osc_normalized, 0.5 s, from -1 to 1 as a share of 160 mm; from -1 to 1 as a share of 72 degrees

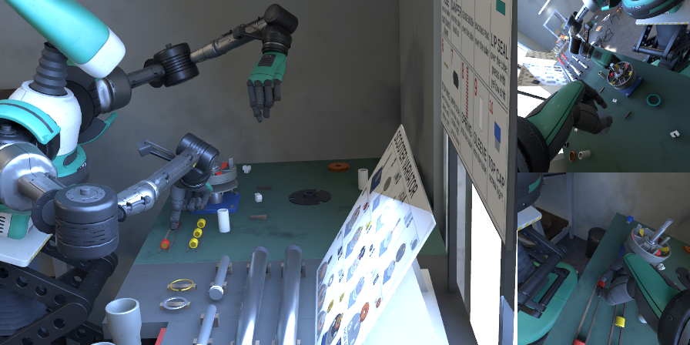R 355 -20 15, -34 0 -94, 0 100 1, 1, tips 15 35 124, 16 59 125, 6 44 69, -10 41 61, -21 40 55. L 531 213 172, 0 0 -100, 34 94 0, 9, tips 15 -30 125, 15 -64 126, 6 -44 74, -10 -41 65, -21 -39 59. Base. Camera 688 -1533 626, -10 94 -32, 99 8 -7

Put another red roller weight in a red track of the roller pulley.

[0.005, 0.008, 0.154, -0.001, -0.009, 0.021, 1.00, 0.000, 0.009, -0.006, 0.000, 0.000, 0.000, 0.001, 0.002, -0.034, -0.006, 0.005, -0.025, -0.002, 0.009, -0.017, 0.000, 0.000, 0.000, 0.000, 0.000, 0.000, 0.82, 0.000, 0.000, 0.000, 0.000, 0.000, 0.000, 0.000, 0.000, 0.000, 0.000, 0.000, 0.000, 0.000, 0.000, 0.000, 0.000, 0.000, 0.000]
